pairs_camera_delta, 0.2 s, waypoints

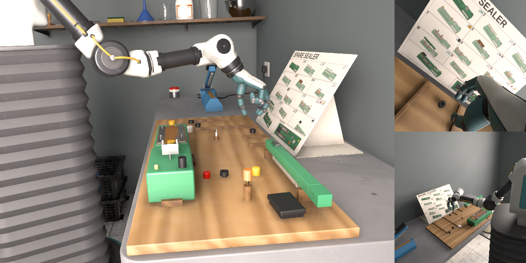R 171 -64 1017, 3 96 26, 99 -6 9, 29, tips 15 25 124, 24 69 125, 6 70 125, -10 40 66, -21 39 59. Base. Camera 315, -5 -96 -27

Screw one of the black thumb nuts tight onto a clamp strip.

position x=+3 y=+4 z=+2 rotation rx=+0.0 ry=+0.3 rz=-0.5 grip=-1 thumb thumb_x=+0 thumb_y=+0 thumb_z=+0 index index_x=+0 index_y=+0 index_z=+0 middle middle_x=+0 middle_y=-1 middle_z=+1 ring ring_x=+0 ring_y=+0 ring_z=+1 little little_x=+0 little_y=+0 little_z=+1 | base forward=+0 left=+0 turn_left=+0.0
